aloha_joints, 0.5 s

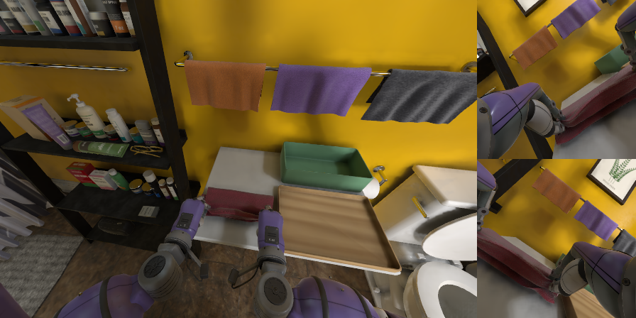R joints 49 32 -84 120 -51 -85 88, 417 -31 44, 63 0 -78, 78 0 63, 1, tips 14 35 125, 24 49 125, 8 52 126, -10 44 55. L joints 6 37 -30 128 -53 -45 77, 417 167 44, 63 0 -78, -78 0 -63, 0, tips 16 -35 125, 25 -50 126, 5 -51 125, -10 -43 56. Torso joints 411. Base. Head 9 45. Camera 174 13 534, 70 11 -70, 16 -99 0
[0.105, 0.654, -0.521, 2.229, -0.932, -0.782, 1.350, 0.00, 0.016, -0.035, 0.125, 0.025, -0.050, 0.126, 0.005, -0.051, 0.125, -0.010, -0.043, 0.056, 0.858, 0.552, -1.465, 2.098, -0.898, -1.483, 1.540, 0.01, 0.014, 0.035, 0.125, 0.024, 0.049, 0.125, 0.008, 0.052, 0.126, -0.010, 0.044, 0.055, 0.411, 0.000, 0.000, 0.000, 0.161, 0.779]

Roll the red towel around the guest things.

[0.183, 0.647, -0.525, 2.205, -0.850, -0.788, 1.297, 0.00, 0.017, -0.057, 0.118, 0.021, -0.040, 0.122, 0.006, -0.042, 0.121, -0.010, -0.043, 0.056, 0.907, 0.548, -1.445, 2.079, -0.840, -1.462, 1.534, 0.00, 0.017, 0.059, 0.117, 0.021, 0.039, 0.121, 0.006, 0.043, 0.121, -0.010, 0.044, 0.055, 0.410, 0.000, 0.000, 0.000, 0.163, 0.779]
